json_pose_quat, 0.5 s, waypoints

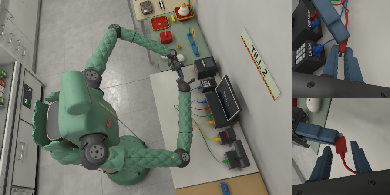R 710 345 946, 9 75 -66, 52 -60 -61, 34. L 720 379 943, 19 -86 -47, -54 31 -78, 12. Base. Camera 479 -550 2468, -5 47 -88, 97 -17 -15
{"right": {"position": [0.710, 0.345, 0.946], "rotation": [0.385, -0.881, -0.228, -0.151], "gripper": 0.034}, "left": {"position": [0.720, 0.379, 0.943], "rotation": [0.067, 0.293, -0.807, 0.509], "gripper": 0.012}, "base": [0.000, 0.000, 0.000]}

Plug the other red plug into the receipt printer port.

{"right": {"position": [0.711, 0.350, 0.943], "rotation": [0.382, -0.883, -0.225, -0.155]}, "left": {"position": [0.720, 0.378, 0.944], "rotation": [0.067, 0.293, -0.807, 0.508], "gripper": 0.000}}
